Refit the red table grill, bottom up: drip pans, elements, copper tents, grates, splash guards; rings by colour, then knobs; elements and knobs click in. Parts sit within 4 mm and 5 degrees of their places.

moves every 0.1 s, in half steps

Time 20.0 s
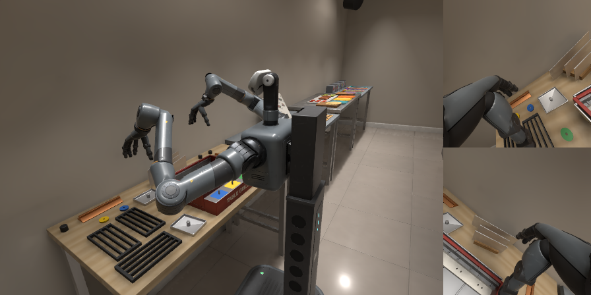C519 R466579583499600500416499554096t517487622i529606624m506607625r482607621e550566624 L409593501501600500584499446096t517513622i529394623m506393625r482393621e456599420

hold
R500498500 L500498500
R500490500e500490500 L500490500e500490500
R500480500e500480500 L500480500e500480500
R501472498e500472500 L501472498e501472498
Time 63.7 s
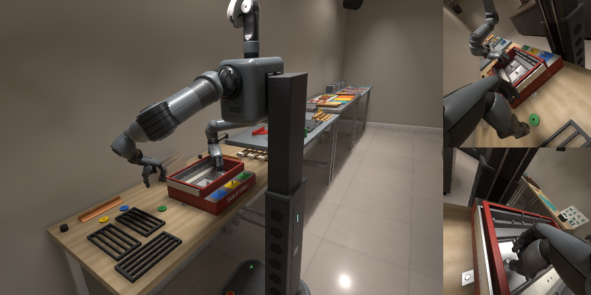C519 R490644572502600497515497401015t517532624i525565624m506561624r487542557e567578608 L422622494501600499434500425054t516488624i527418625m506418625r487460566e455537418

R503412510500504500500t500493500i500504500m500507500r500499505
R505424524498510499500t500497500i500499500m500502500r500499506
R507440550500520500500i500498500m500501500r500499505 L500500500
R511456573500530500500i500499500r500499504
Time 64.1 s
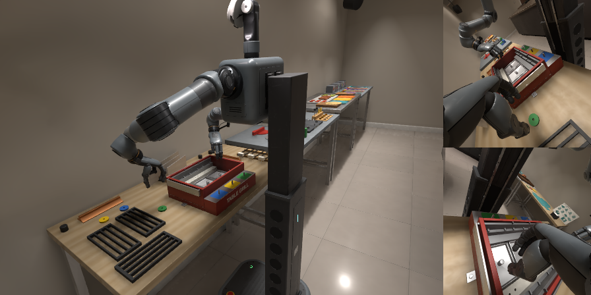C519 R491626580501600497504497400025t517526624i525567624m506567624r487540564e572574613 L422623494501600499434500425054t516488624i527418625m506418625r487460566e455537418

R514464585500536500500r500500503
R514470588503536500500e547478507
R513470590503536500500
R512470588503538500500 L500500500
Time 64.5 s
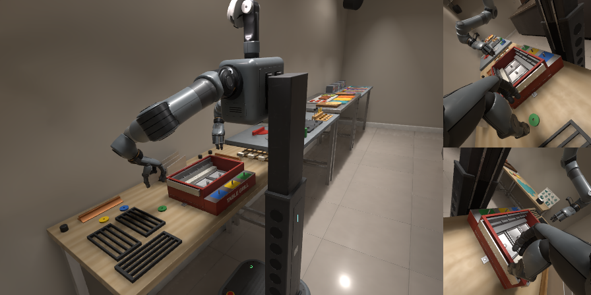C519 R494619599500600498477498403025t517526624i525568624m506568624r487540567e583569615 L422622494501600499434500425054t516488624i527418625m506418625r487460566e455538418

R512472588503538500500
R511476586503536500500
R511492576501530498500
R509512562501524498500
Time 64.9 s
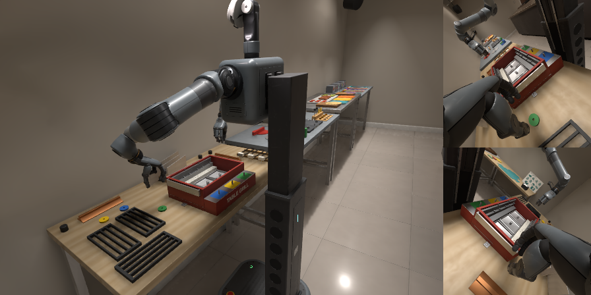C519 R497616616500600499454500411025t517526624i525568624m506568624r487541567e589564616 L422623494501600499434500425054t516488624i527418625m506418625r487460566e455538418

R506530539503516500500
R503538520502508501500
R501528506500504500500
R500510500
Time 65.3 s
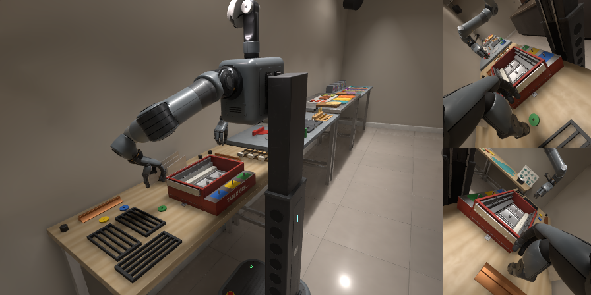C519 R497622620500600500448500414025t517526624i525568624m506568624r487541567e590565615 L422623494501600499434500425054t516488624i527418625m506418625r487460566e455538418

hold
hold
hold
B496500501
B488500501
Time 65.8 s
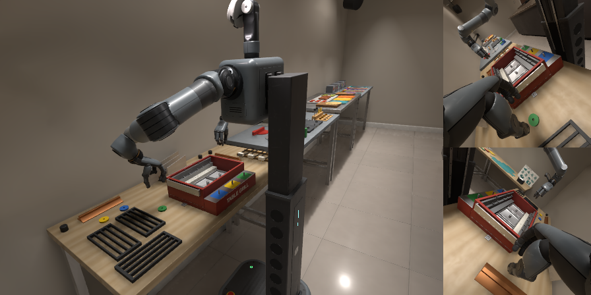C519 R497622619500600500448500415025t517526624i525568624m506568624r487541567e590565614 L423623494501600499434500425054t516488624i527418625m506418625r487460566e455538418

B479500503
B471500504
B462500506
B455500507
